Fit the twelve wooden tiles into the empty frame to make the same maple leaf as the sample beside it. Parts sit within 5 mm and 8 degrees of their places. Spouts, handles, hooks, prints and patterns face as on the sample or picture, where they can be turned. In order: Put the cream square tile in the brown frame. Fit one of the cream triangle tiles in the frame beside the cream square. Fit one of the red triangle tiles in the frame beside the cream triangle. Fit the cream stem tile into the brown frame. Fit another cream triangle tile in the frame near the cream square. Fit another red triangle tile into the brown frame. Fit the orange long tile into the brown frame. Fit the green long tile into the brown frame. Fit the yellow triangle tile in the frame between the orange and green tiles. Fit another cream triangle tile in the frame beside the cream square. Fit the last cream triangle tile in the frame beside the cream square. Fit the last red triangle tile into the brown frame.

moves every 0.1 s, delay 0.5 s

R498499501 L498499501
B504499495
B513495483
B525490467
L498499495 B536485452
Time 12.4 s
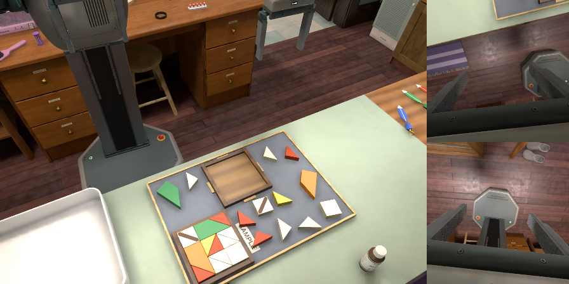C549 R423617435500600500407500462128e360564381 L549636455500600500407500462128e544559540

B545482441
B549479436
B549479435
B545481439
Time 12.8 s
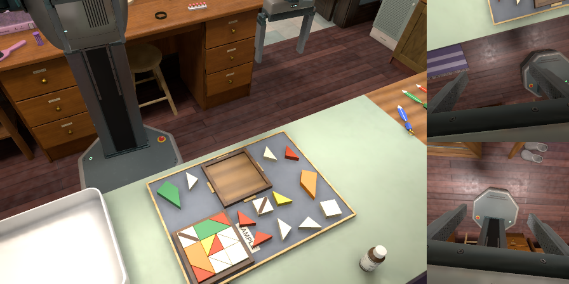C549 R421616432499600499406499465128e358564379 L547636448500600499406500465128e544560535

B538484448
B529488461
B517493477
R501499503
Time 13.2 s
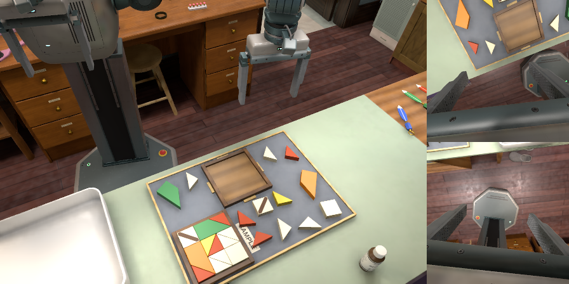C549 R404617404500600501402500482128e335564366 L531636398500600501402500482128e544559489

hold
hold
hold
hold
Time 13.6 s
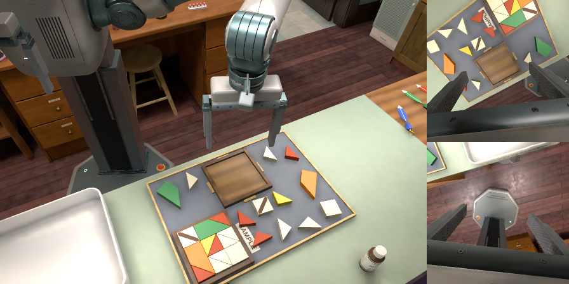C549 R389617388500600500400500495128e312564357 L514636365500600501400500495128e538560448

hold
hold
hold
hold
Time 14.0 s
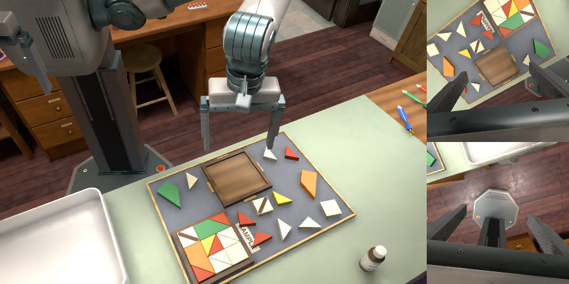C549 R388616388499600500400499496128e310564357 L513636364500600500400500496128e537560445

hold
hold
hold
L504514497500500500460
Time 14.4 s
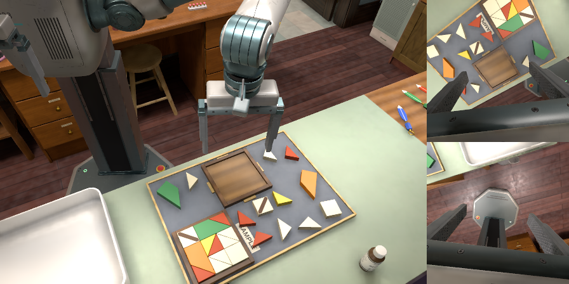C549 R387617386500600500400500497128e310564357 L512636362500600500400500496128e536559444

L512530492500499500460
L523549485500498500460
L531558477500498500460
L536561473499498500460
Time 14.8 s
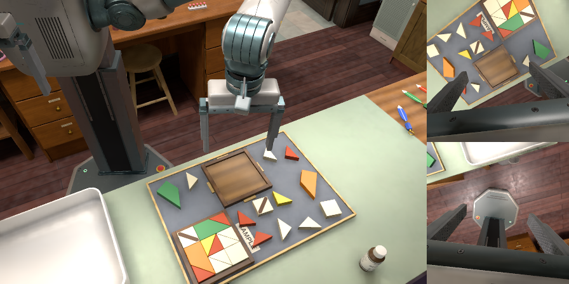C549 R388617387500600500400500496128e310564357 L513636363500600500400500496128e537559444

L539560472499498499484
L540554472499497499500
L540548472
L540540471499497499500
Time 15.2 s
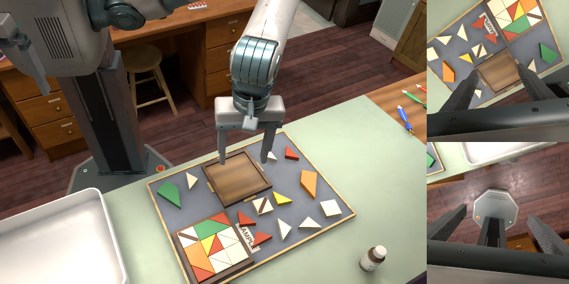C549 R388617387500600500400500496128e310564357 L516644360500600500400500495082e537562441

L538533472
L531524476498498499500
L523517482
L513509490
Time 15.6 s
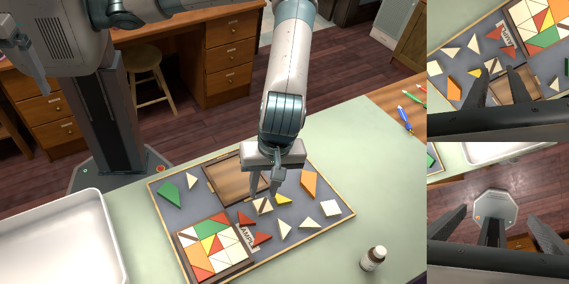C549 R388617386500600500400500496128e310564357 L530667350500600501400500492037e537568431

hold
hold
hold
L499498501
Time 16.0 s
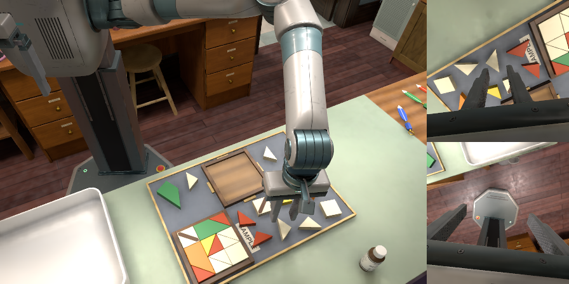C549 R388617386500600500400500496128e310564357 L543678341500600501401500490037e534574419

hold
hold
hold
L498497502
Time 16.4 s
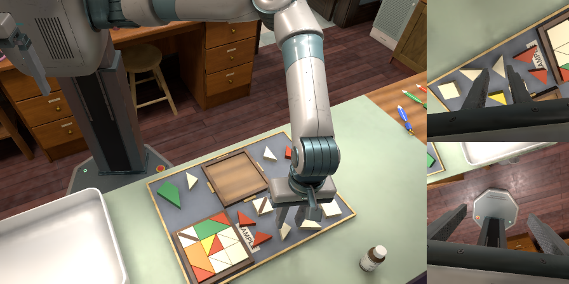C549 R388617387500600500400500496128e310564357 L545680339500600500401500490037e533576416

hold
L498497502
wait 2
L509499506500499500516
L520499511500498500500
L539501519500496500500
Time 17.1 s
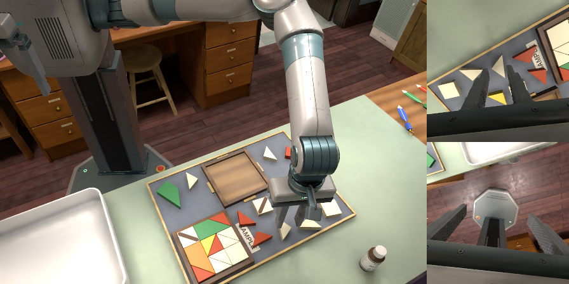C549 R388617387500600500400500496128e310564357 L545680339500600500401500490037e533576416

L553502525500495500500
L563503529500494500500
L564503530500494500500
L553502525500495500500
L539501520500496499500
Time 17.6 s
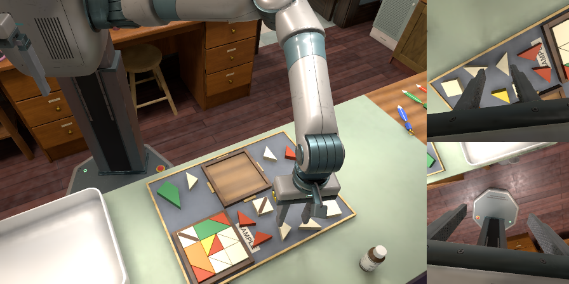C549 R388617386500600500400500496128e310564357 L549680341500600500401500488053e534577417

L522500512
L509500506
L502507503
L499514501
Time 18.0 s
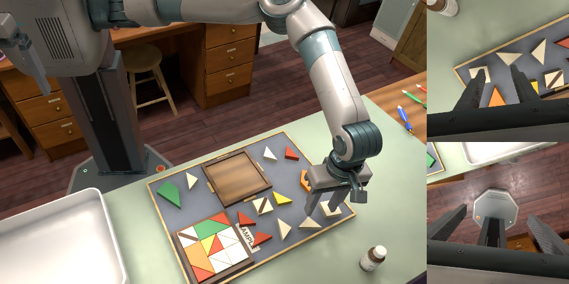C549 R388617387500600500400500496128e310564357 L569681350499600500402499482053e538582423

L499517501
L499514501
L499508501e497504491
L498503501e497500492
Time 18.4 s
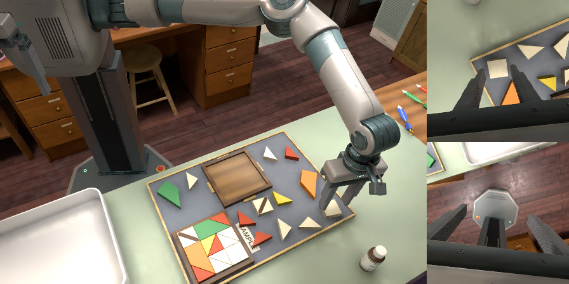C549 R388617387500600500400500496128e310564357 L577682353500600500402500479053e539585424

Le497499492
hold
hold
hold
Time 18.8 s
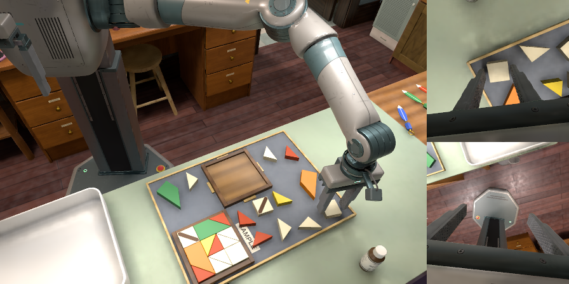C549 R388617386500600500400500496128e310564357 L578688353500600500402500479053e538587423

L499498502500500500484
hold
hold
hold
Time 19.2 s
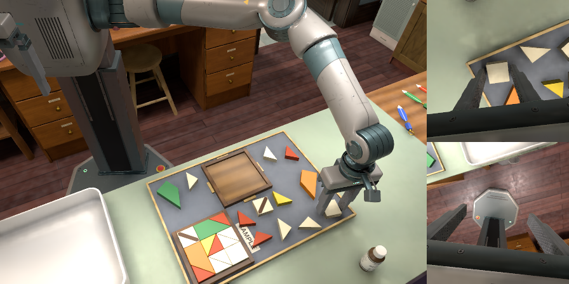C549 R388617387500600500400500496128e310564357 L577688353500600500402500479053e538587422

L494491503
L486479507500498500493
L474471513500496500504
L460471519500494500500
L449478525500493500500
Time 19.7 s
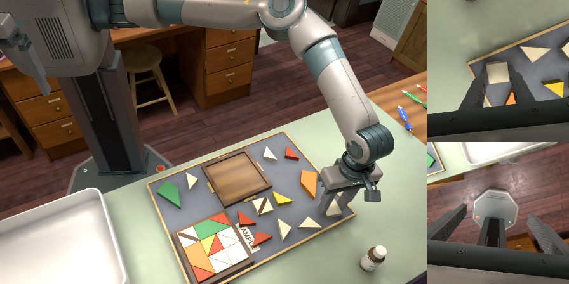C549 R388617387500600500400500496128e310564357 L577688353500600500402500479042e538587422

L443487527500492501500
L440494528501492501500
L439498528501491501500e509514536
L439501529501491501500e508519532
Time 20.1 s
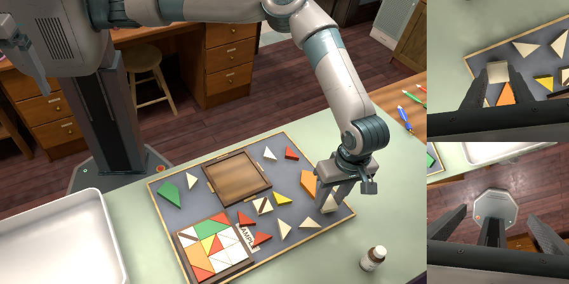C549 R388617386500600500400500496128e310564357 L573683356500600500403500476042e539583427

L440506529501491501500
L445509527500492501500
L456511522501494501500
L470510516500496501500
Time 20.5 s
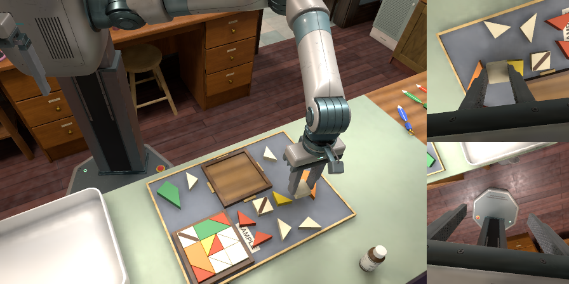C549 R388617387500600500400500496128e310564357 L554678364501600499405500468042e543581442

L484506510
hold
hold
hold
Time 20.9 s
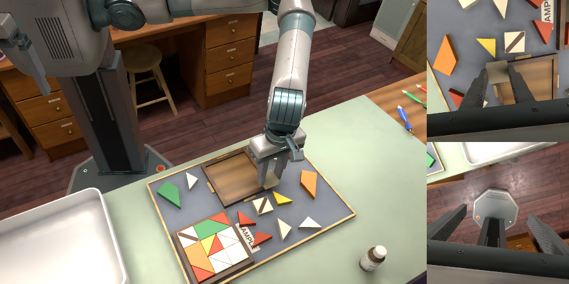C549 R388617387500600500400500496128e310564357 L535681372500600499409500458042e545588453

hold
hold
hold
L500499503
